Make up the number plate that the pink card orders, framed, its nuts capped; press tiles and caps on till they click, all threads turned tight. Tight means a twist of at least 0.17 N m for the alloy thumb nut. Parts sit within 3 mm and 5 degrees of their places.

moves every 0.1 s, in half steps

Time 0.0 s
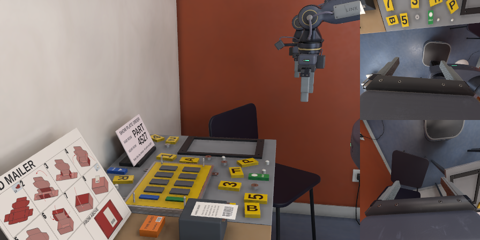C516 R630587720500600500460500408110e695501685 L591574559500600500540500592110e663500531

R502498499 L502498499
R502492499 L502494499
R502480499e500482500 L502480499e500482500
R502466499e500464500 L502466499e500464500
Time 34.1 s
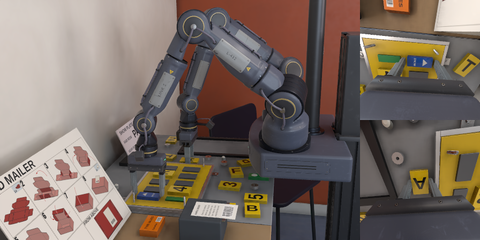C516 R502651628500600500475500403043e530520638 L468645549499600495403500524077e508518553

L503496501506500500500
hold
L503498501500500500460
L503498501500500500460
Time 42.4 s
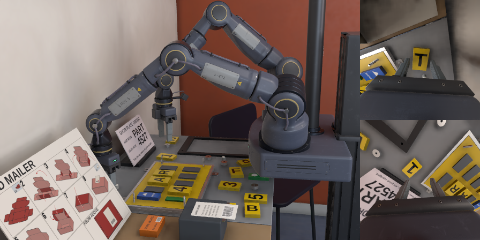C516 R480628632500600500549500413054e533516653 L433646560500600500421500561054e495540555

R512504618500454500500 L500510500
R510508619500454500500
R510512614500454500500
R511518616500454500500
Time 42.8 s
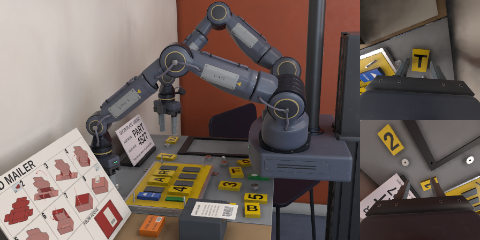C516 R482631661500600499579500439054e537517672 L433648560500600500421500561054e495541555

R510522614500454500500 L503498501
R510528608500456500500
R509536600501460502500
R510544584501466502500
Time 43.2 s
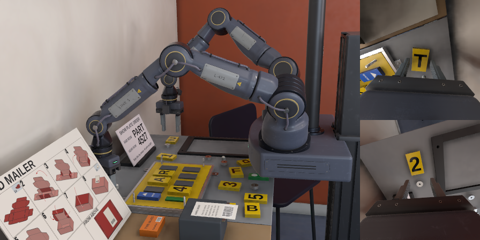C516 R484638684500600499594500466054e540523687 L433648560500600500421500561054e495541555

R506546560502476499500
R505546539502484499500
R502534516
R502522506
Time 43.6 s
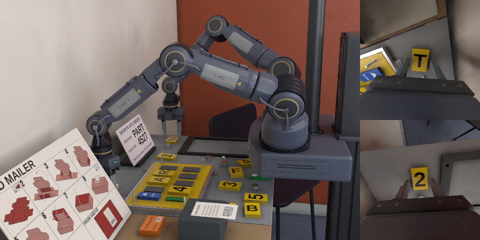C516 R484647691500600500597500476054e538531693 L433648560500600500421500561054e495541555

R502510499
R502502499
hold
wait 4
L503498497
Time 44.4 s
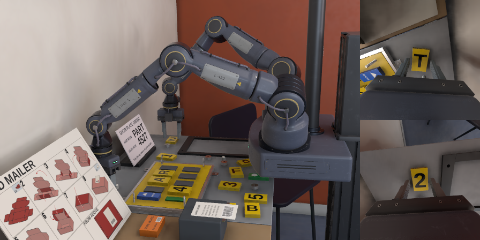C516 R484648691500600500597500475054e538531693 L433648560500600500421500561054e495541555

hold
hold
hold
R504504500 L500510500500502500500
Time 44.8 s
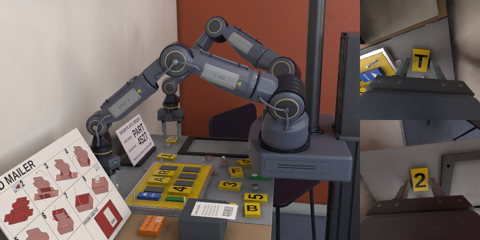C516 R484648691500600500597500475054e538531693 L433648560500600500421500561054e495541555

R504510500 L500518500
R503514501 L502516499
R503512501 L502508499500500500460
R502508499 L502504499500500500460
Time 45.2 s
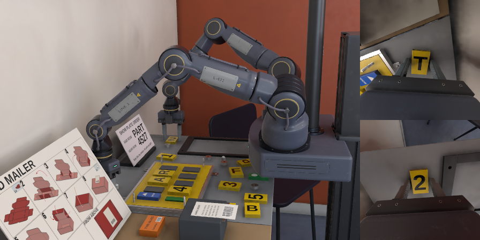C516 R485651691500600500597500475054e537533693 L433651560500600500421500562054e494543555

L502500499500500500460
L502498499500500500460
L502498499500500500490
L502498499500500500490
R502498499500500500460 L502496499500500500490
R502500499500500500460 L502486499
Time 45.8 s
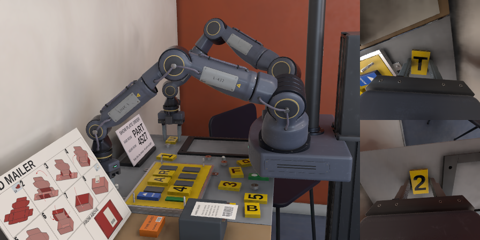C516 R485651691500600500597500475054e537533693 L433651560500600500421500562043e494544555

R502500499500500500460 L505472502501504502500
L522456517501514502500
R503500501501500502460 L542446537500526500500
R503500501501500502490 L567452560500542500500
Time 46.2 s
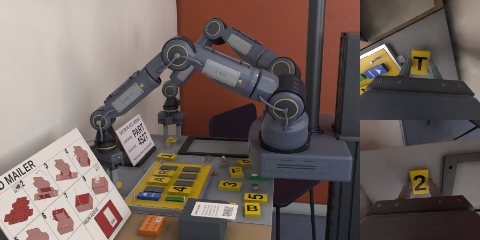C516 R485651691500600500597500475043e537533693 L437643563499600500428500570043e498535556

R503500501500500500490 L585466578499554498500
R502500499500500500490 L594478586499560498500
L593488584500560500500
L593494584500560500500
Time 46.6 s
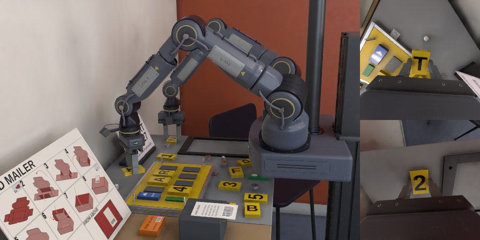C516 R485651691500600500597500475043e537533693 L456638581500600500464500593043e506522562

L594498586500560500500
L590504581500558500500
L583510575499554498500
L568516559499544498500
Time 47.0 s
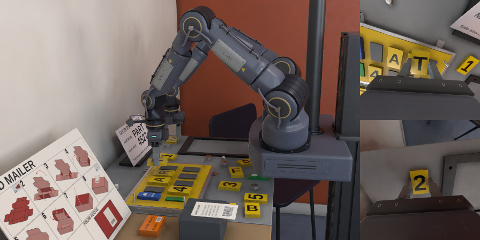C516 R485651691500600500597500475043e537533693 L475639599500600500507500600043e512517570

L552518546502534499500
L532520526502520499500
L515518511
L505510502500502500500
